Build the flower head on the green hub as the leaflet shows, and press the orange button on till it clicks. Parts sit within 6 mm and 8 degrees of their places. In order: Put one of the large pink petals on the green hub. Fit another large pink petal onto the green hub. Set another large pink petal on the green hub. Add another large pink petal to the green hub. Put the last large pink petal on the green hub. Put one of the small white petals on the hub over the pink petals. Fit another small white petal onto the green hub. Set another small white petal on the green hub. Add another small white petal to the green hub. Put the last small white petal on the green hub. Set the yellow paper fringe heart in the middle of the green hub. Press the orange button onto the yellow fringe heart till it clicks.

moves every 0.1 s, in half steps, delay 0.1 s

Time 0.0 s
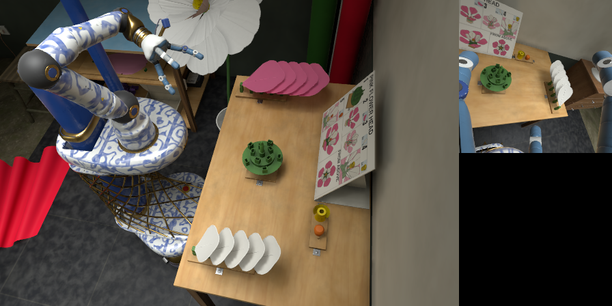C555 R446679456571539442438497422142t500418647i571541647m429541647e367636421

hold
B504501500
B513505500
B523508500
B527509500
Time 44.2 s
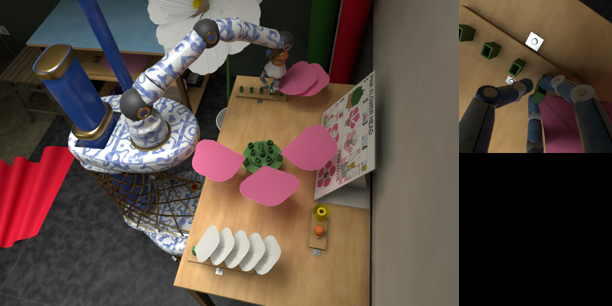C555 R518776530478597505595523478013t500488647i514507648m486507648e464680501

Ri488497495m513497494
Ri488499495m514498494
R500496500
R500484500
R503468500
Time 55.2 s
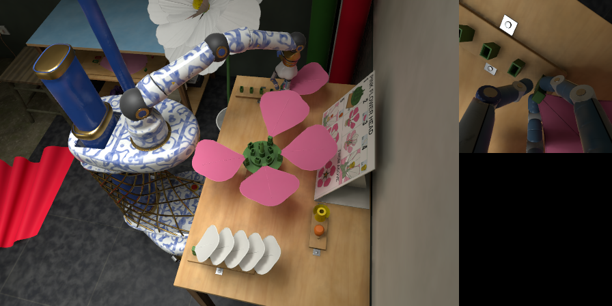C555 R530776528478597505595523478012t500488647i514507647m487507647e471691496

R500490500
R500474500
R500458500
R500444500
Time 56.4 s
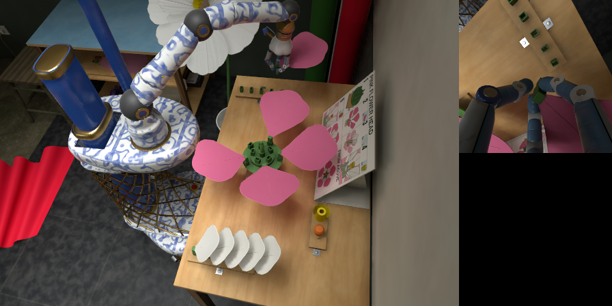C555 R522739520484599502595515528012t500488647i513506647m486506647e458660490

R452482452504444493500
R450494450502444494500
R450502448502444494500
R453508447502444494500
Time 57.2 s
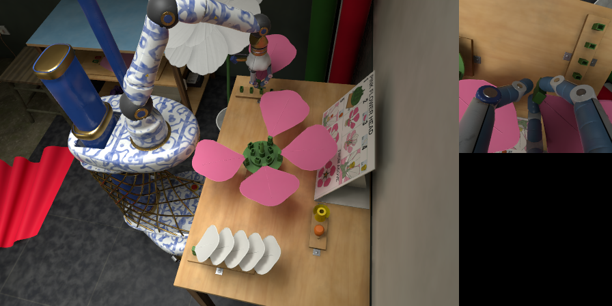C555 R502739496495600497542505591012t500488647i513506647m486506647e439638474

R470510436498444496500
R477510434497444497500
R480510434497444497500
R484510432497444497500
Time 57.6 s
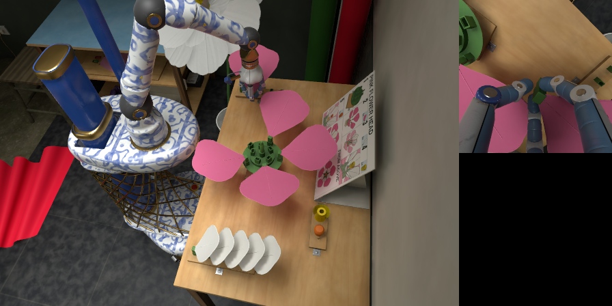C555 R497742482500600495500505600012t500488647i513506647m486506647e433634467

R487510429494444498500
R492510428494444498500
R496512424494444498500
R495514415493444499500
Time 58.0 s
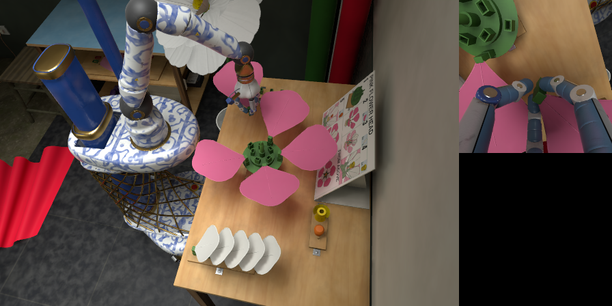C555 R495745466505600493459509591012t500488647i513506647m486506647e430632461

R495520412493454499500
R497524419494468498500e506502484
R497528438496480499500e513506490
R498530459497490500500
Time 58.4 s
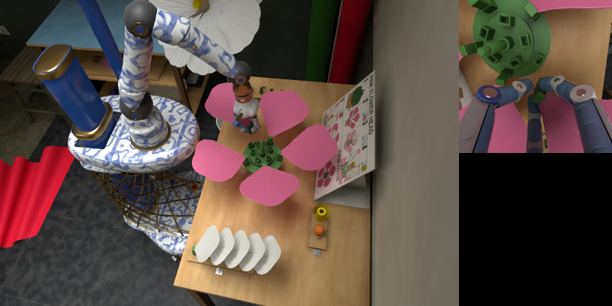C555 R495750449508599491437512576012t500488647i513506647m486506647e431632457

R498524477
R499510492
R498502499
hold
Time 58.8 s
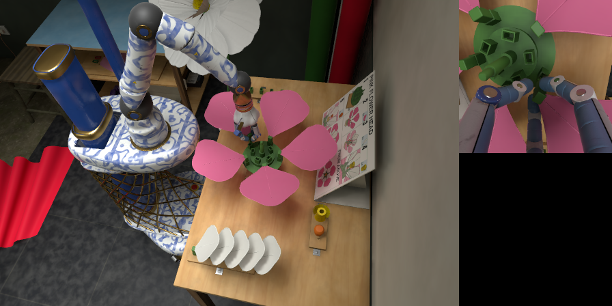C555 R494753446508599490436512576012t500488647i513506647m486506647e433633456

hold
R500502500500498500500
R500506503497496500500
R499510504496496502500
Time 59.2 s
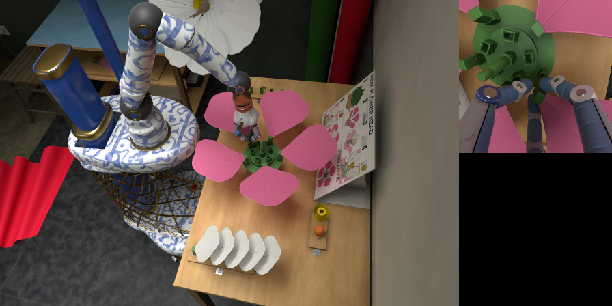C555 R494754446508599490435513575012t500488647i513506647m486506647e434633456

R499510504
R499510502499498502500
R500510500497496500500
R500510500497498500500
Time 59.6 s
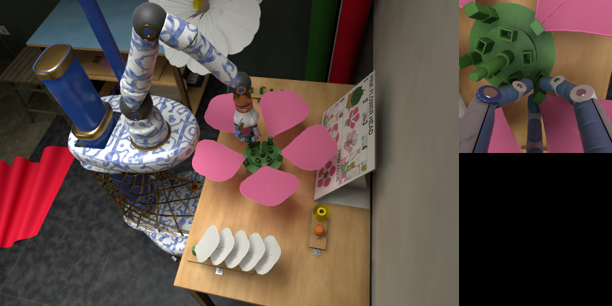C555 R494756446507599488433514573012t500488647i513506647m486506647e435634457

R499510502
R500510500
R500510500
R500512500
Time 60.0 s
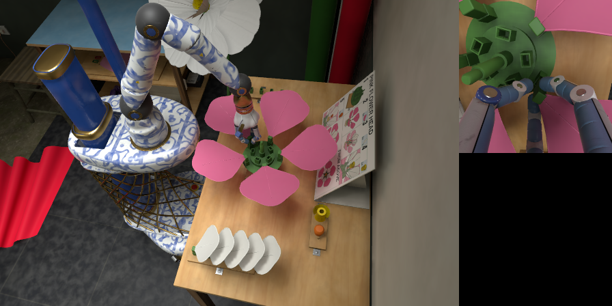C555 R494759446507599487433514573012t500488647i513506647m486506647e437635458

R500512500
R500510500
R500510500
R500512500
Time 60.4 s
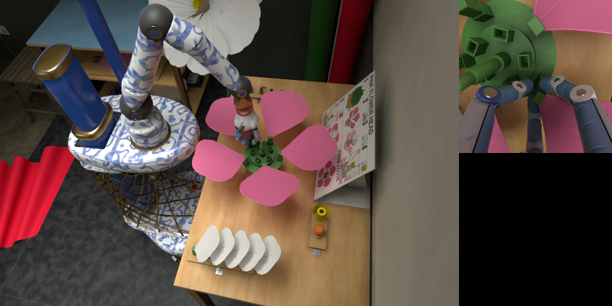C555 R494761446507599487433514573012t500488647i513506647m486506647e439636458

R500512500
R500508500
R500498500
R500498500m502504501
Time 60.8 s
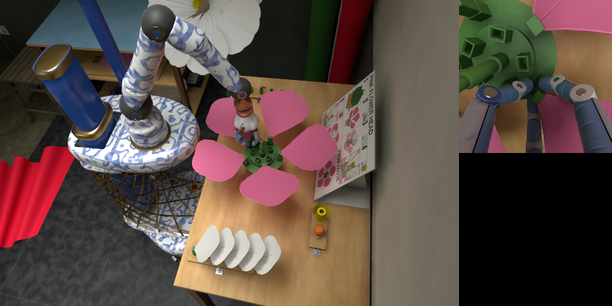C555 R494762446507599487433514573011t500488647i514505647m487505646e440636458

Rm504505501
Rm506507500
Ri491499497m509506499
Ri493500497m511505497
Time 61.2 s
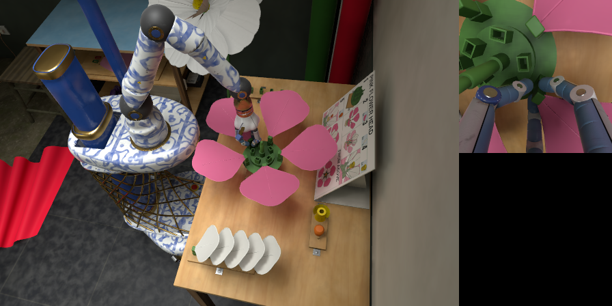C555 R494762446507599487433514573012t500488647i513506647m485507648e440636458

Ri494500498m512504496
R499496502
R499488502
R499480502
